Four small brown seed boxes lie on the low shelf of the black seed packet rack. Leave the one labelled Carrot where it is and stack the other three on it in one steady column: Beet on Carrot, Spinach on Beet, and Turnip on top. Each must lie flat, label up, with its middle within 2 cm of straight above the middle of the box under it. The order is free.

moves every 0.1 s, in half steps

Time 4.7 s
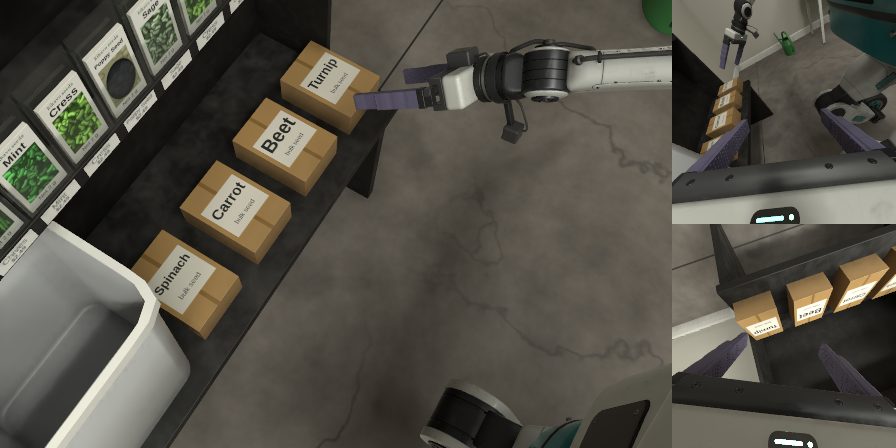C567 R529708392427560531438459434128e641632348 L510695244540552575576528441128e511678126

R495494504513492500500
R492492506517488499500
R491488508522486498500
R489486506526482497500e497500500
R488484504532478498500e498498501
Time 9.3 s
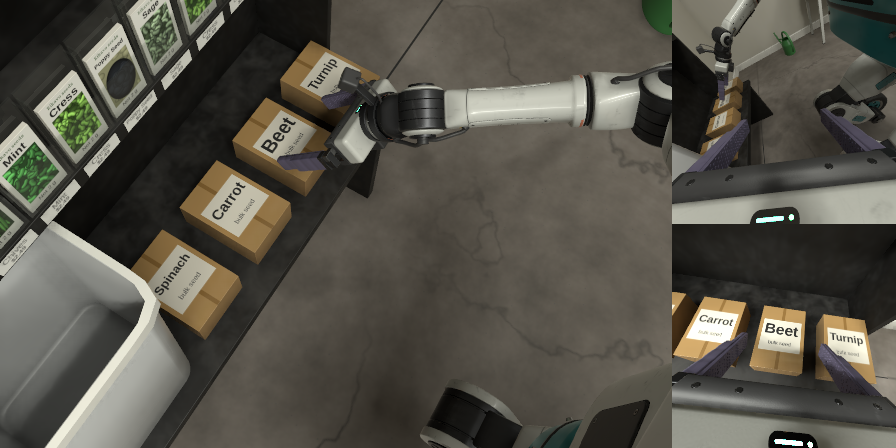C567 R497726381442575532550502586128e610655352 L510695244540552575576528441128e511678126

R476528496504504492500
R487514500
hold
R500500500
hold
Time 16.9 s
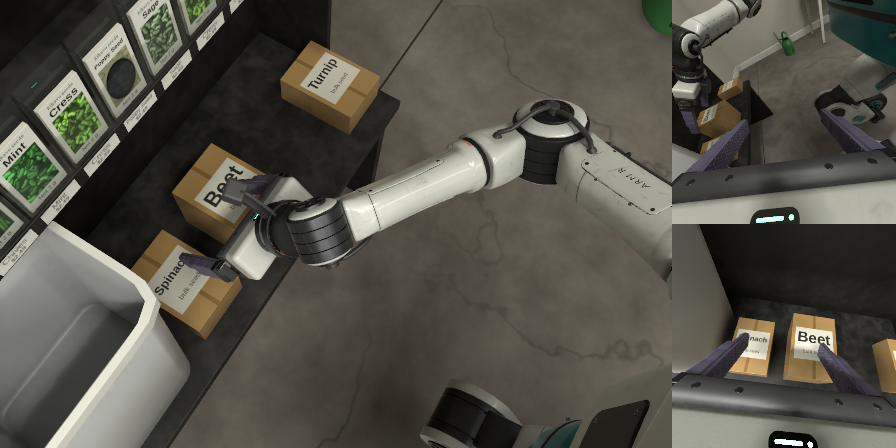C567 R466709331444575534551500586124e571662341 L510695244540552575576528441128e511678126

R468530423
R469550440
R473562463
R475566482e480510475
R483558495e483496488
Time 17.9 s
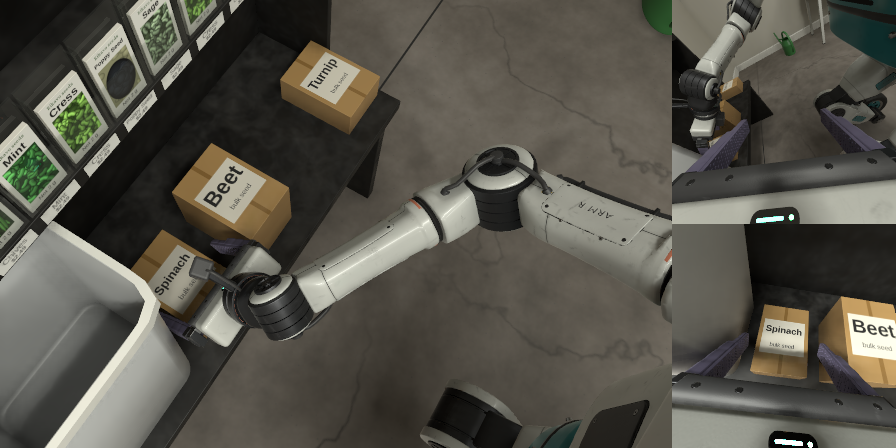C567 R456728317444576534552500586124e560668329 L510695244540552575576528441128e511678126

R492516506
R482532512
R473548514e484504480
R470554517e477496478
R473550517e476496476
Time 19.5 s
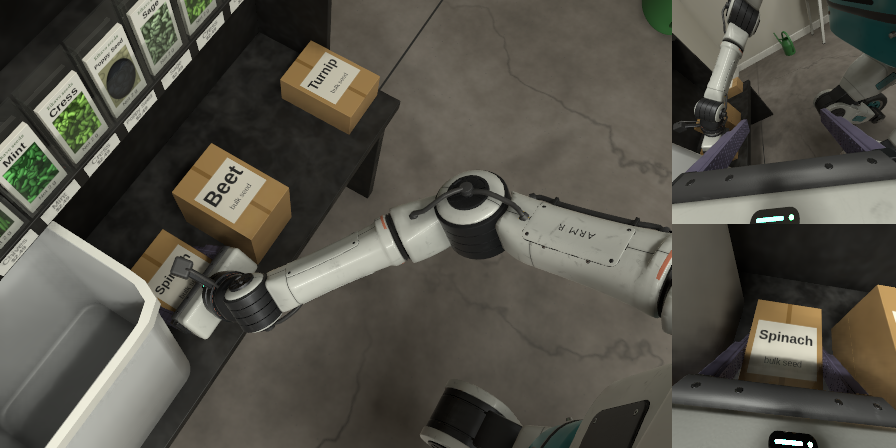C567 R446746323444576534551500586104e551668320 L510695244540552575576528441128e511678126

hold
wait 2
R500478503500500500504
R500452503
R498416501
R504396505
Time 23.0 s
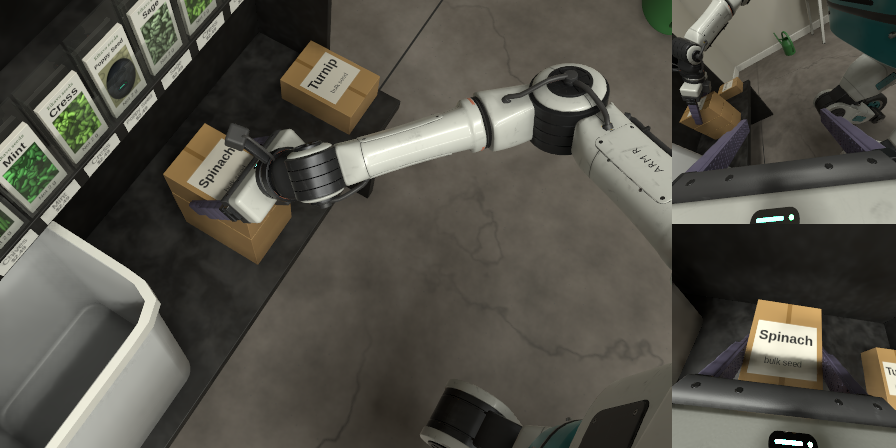C567 R465716354444576534551500586106e576652347 L510695244540552575576528441128e511678126

hold
hold
hold
R500502500
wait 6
R501502502
hold
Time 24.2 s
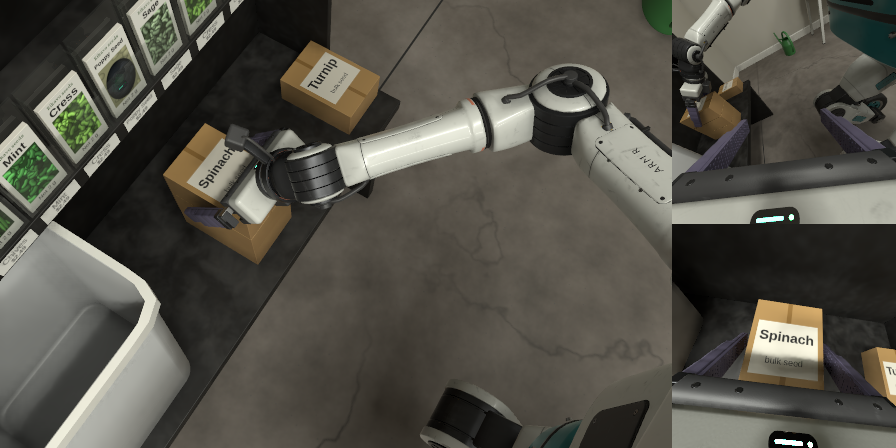C567 R465716354444576534551500586128e576652347 L510695244540552575576528441128e511678126

hold
hold
R506480495
R512458493e510474512
R517440492
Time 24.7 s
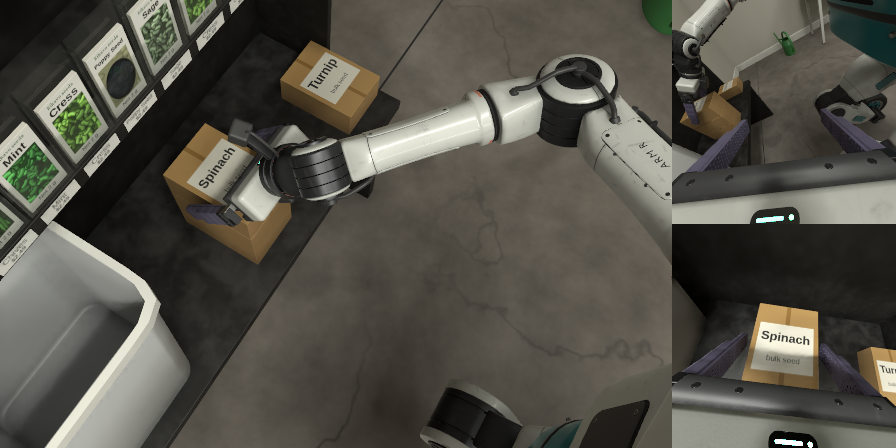C567 R467710353444576534552500586128e577650349 L510695244540552575576528441128e511678126

R522436495
R533436512
R544442532
R556458553
R560474567
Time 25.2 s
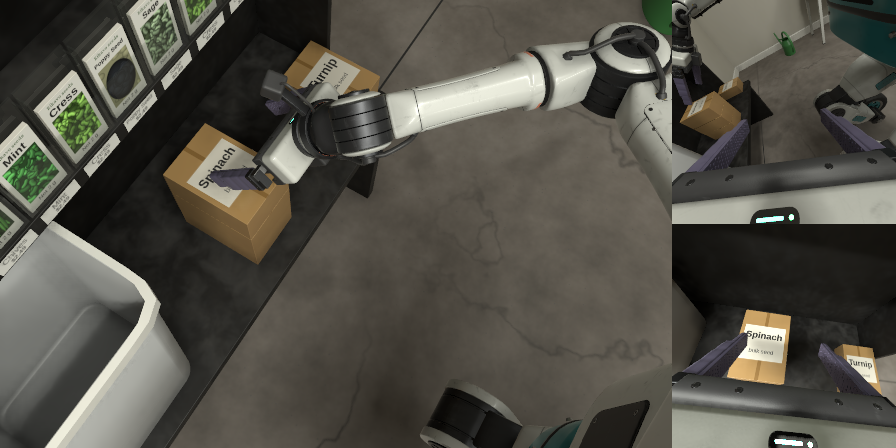C567 R479696361444576534551500586128e588642354 L510695244540552575576528441128e511678126

R562494576
R560510577
R559526576
R555536574e555492502
R552546574
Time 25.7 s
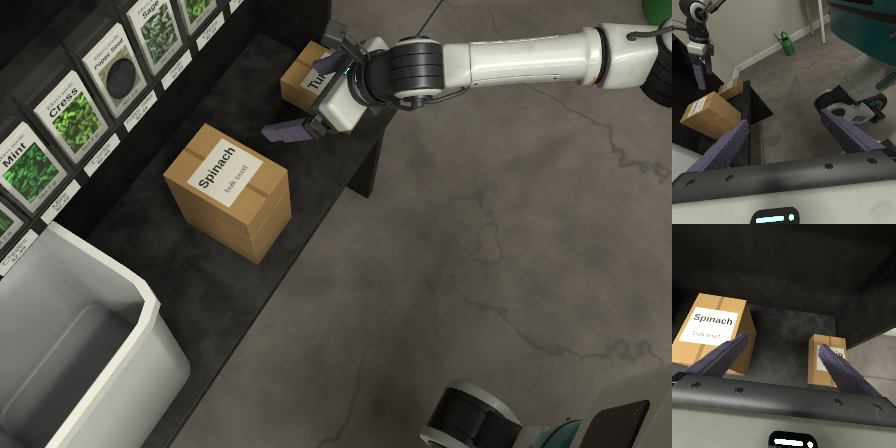C567 R495701382444576534551500586128e606640356 L510695244540552575576528441128e511678126

R549552571
R548560566
R546560566
R543562566
R543560566
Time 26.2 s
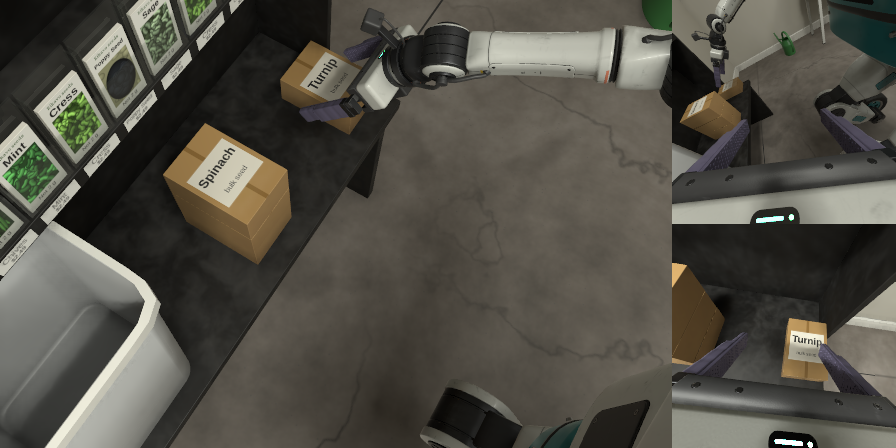C567 R508718401444576533551500586128e613642355 L510695244540552575576528441128e511678126

R535554559
R527548553
R517538543
R510526531
R504512517
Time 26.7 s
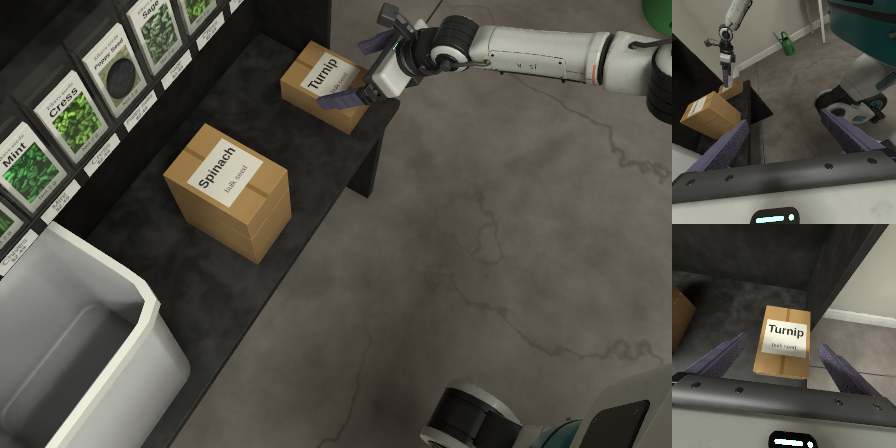C567 R514728413444576533551500586128e611646355 L510695244540552575576528441128e511678126

hold
hold
hold
R492516506
R483534511
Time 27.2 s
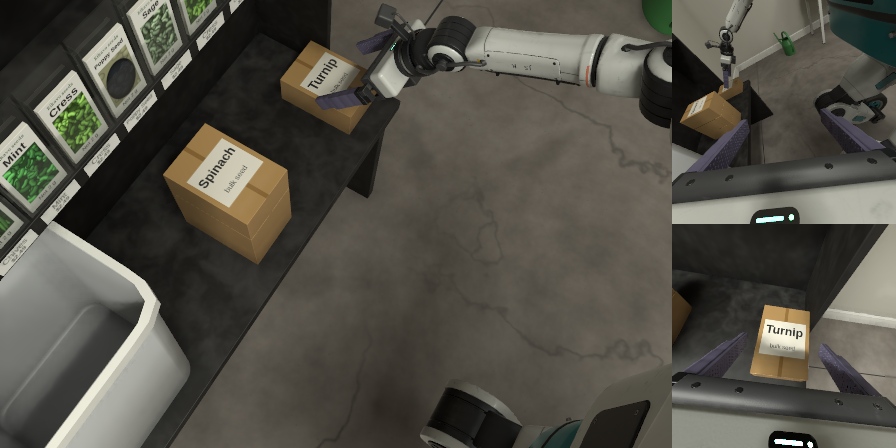C567 R512731414444576534551500586128e609648354 L510695244540552575576528441128e511678126

R473548514
R468552518
R471552518
R477544516
R482534512
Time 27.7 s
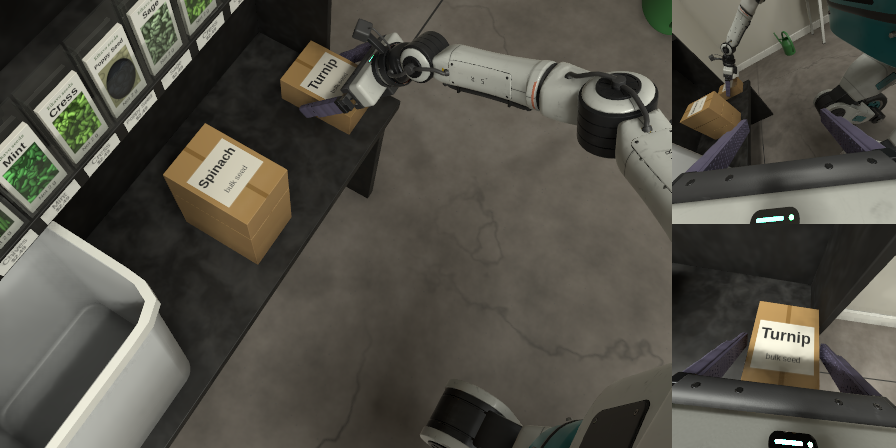C567 R505744418444576533551500586128e594658350 L510695244540552575576528441128e511678126

R486524509
R494514505
hold
hold
R500500500500500500471
hold
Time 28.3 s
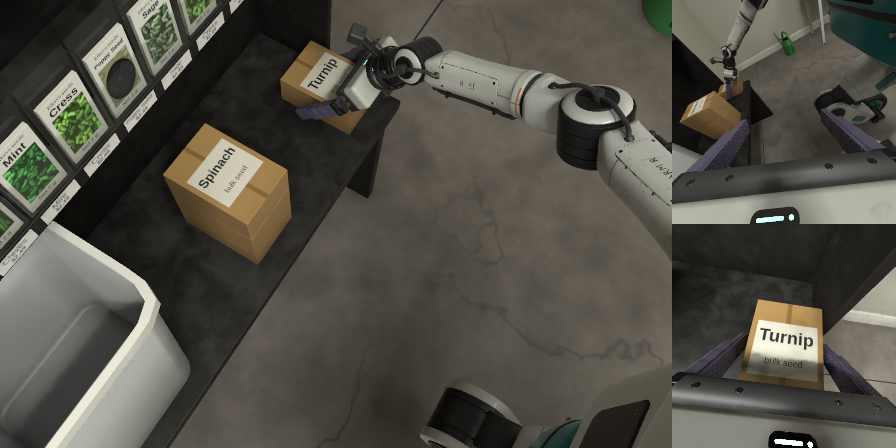C567 R504746419444576534551500586128e588662348 L510695244540552575576528441128e511678126

hold
hold
hold
hold
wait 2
R499482498500500500504
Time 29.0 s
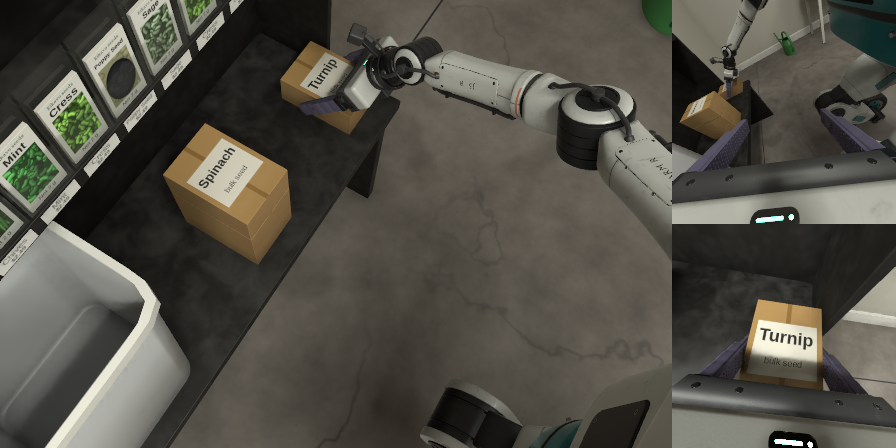C567 R504746419444576534551500586104e588662348 L510695244540552575576528441128e511678126

R496462495
R487440487
R479428468e533442528
R474420455e531438526
R470414447
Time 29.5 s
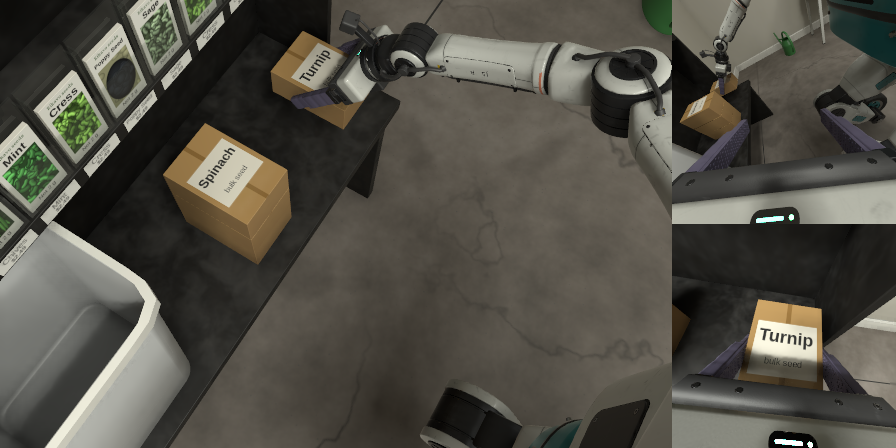C567 R500731412444576534551499586104e596649354 L510695244540552575576528441128e511678126

R466414442
R464412439
R461416436
R457420434
R456426430
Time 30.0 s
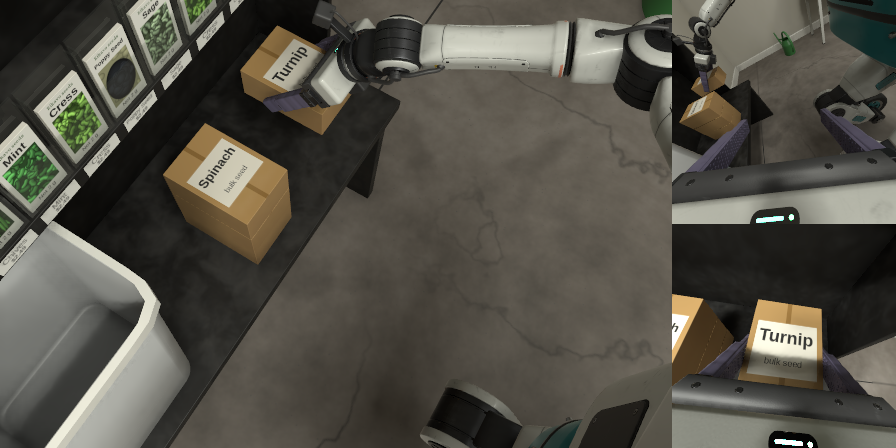C567 R490709396444576534552500586104e599640356 L510695244540552575576528441128e511678126

R455432426
R451444421e463482499
R449458415
R447474409
R448486411
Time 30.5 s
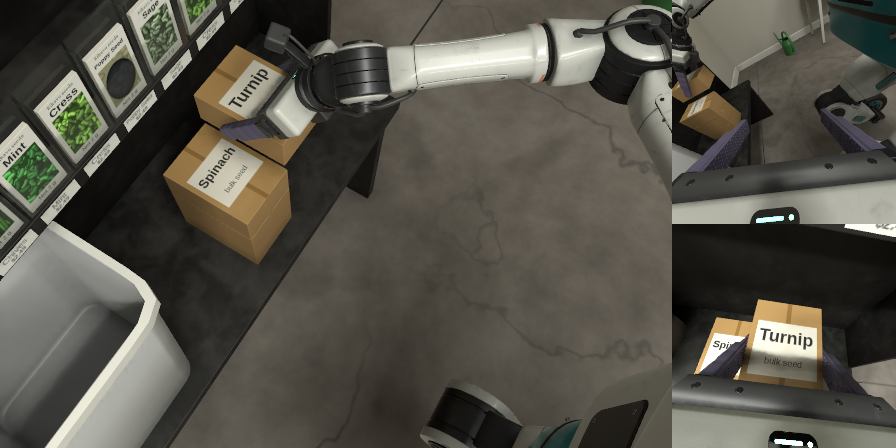C567 R476696373444576534552500586104e589637355 L510695244540552575576528441128e511679126

R451496417
R459500427
R469502443
R477500459e471496490
R488500479
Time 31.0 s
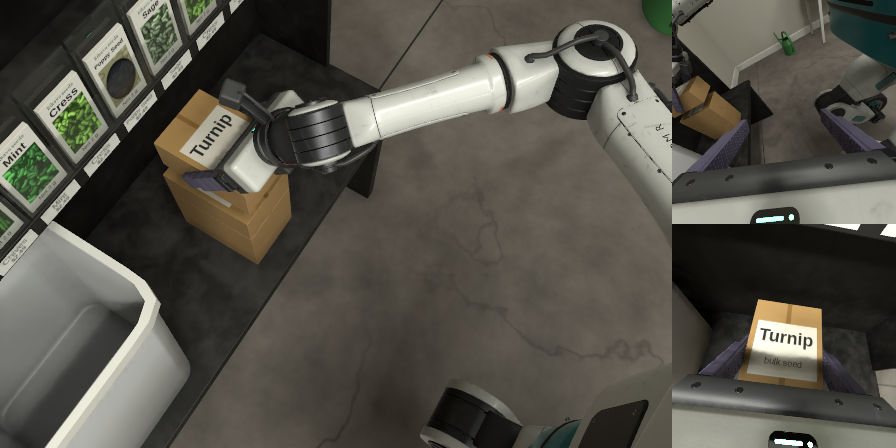C567 R466696355444576534552500586104e576639351 L510695244540552575576528441128e511678126

hold
R500498500
hold
R502500499
R502508499
R500516500
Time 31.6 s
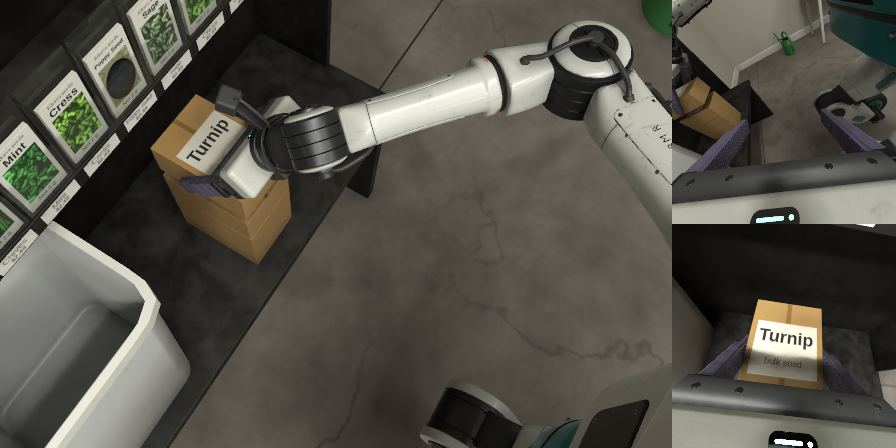C567 R465697354444576533551500586104e576639351 L510695244540552575576528441128e511678126

R500518500
R502514499
R502510499
R500506500500500500524
hold
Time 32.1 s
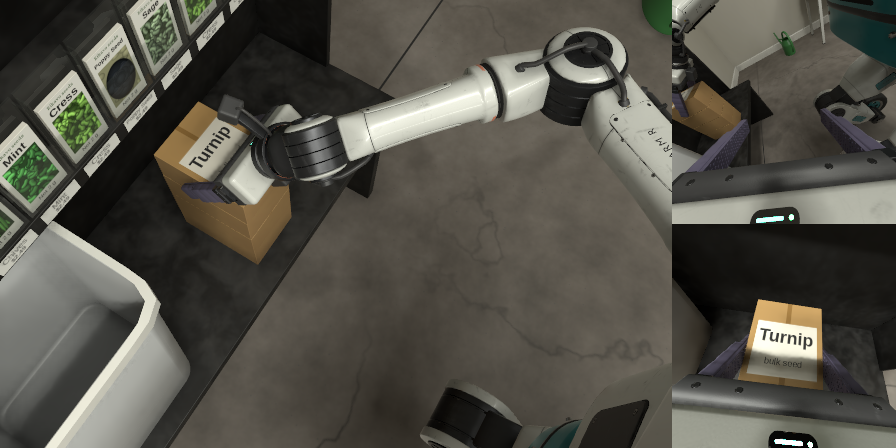C567 R465702354444576534552500586104e575641350 L510695244540552575576528441128e511678126

R500500500
hold
hold
hold
hold
hold
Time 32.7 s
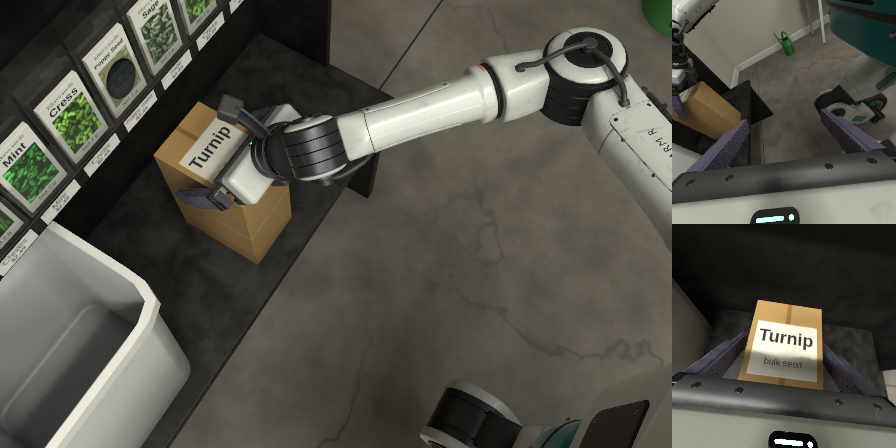C567 R465701354444576534551500586128e575641350 L510695244540552575576528441128e511678126

R517496492
R535488480
R552478469
R565472460
R574470458
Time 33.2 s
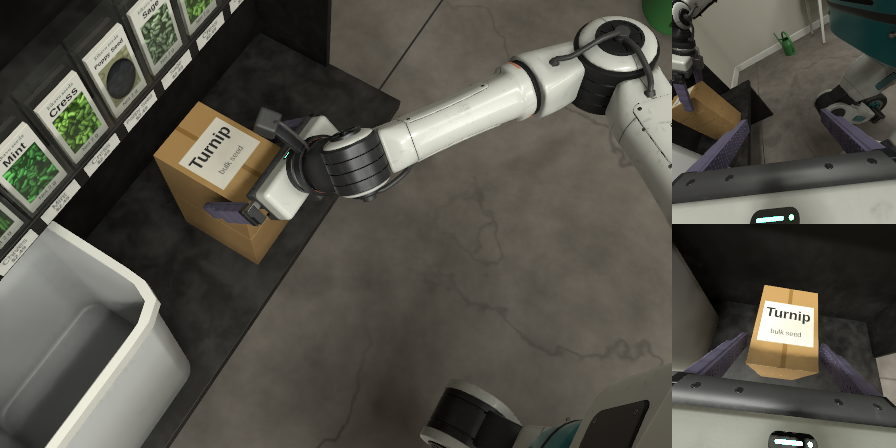C567 R478696347444575534551500586128e583640353 L510695244540552575576528441128e511678126

R576470457e547482514
R570472459
R559476465
R544482472
R532488479
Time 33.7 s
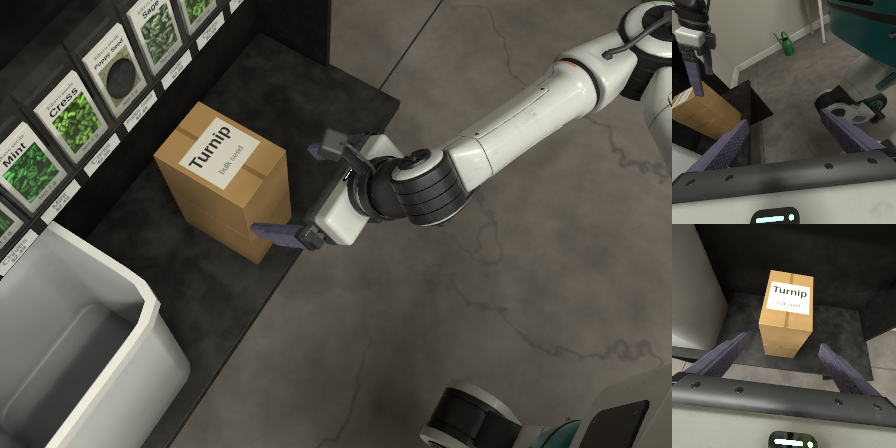C567 R494690337444575534551500586128e594636356 L510695244540552575576528441128e511678126

R518494491
R506498498
hold
hold
hold
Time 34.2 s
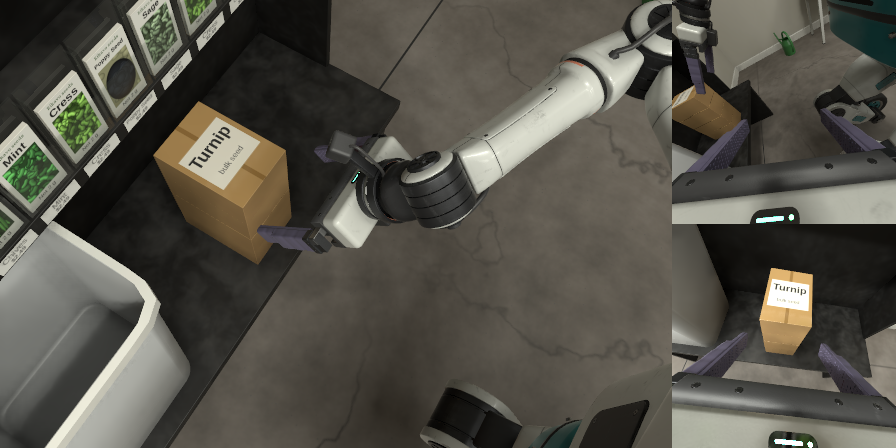C567 R496689336444576534551500586128e596636356 L510695244540552575576528441128e511678126

hold
hold
hold
hold
hold
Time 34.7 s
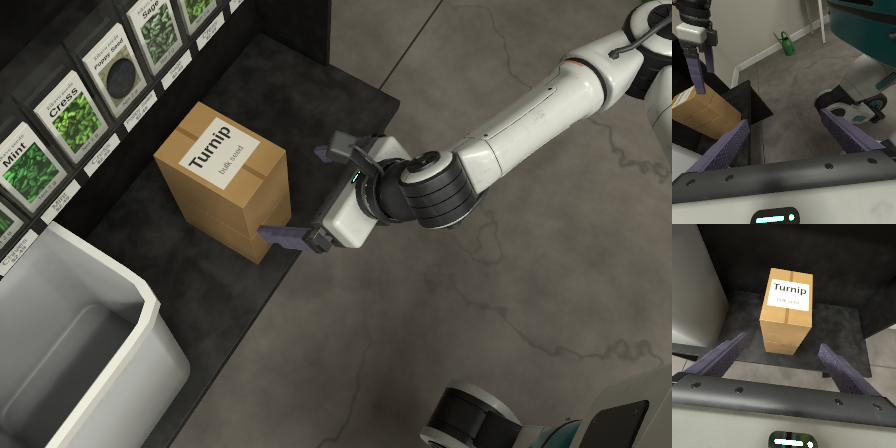C567 R496689336444576534551500586128e596636356 L510695244540552575576528441128e511678126

done
